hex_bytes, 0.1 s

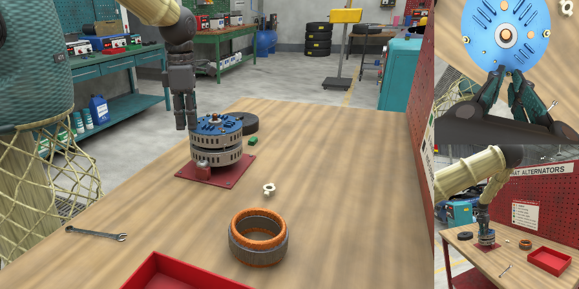R -90 274 736, 1 100 -1, -4 -1 -100, 17. Camera 424, -2 42 91, 100 4 0

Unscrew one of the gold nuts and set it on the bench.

8017E68007FF7FEA70D82
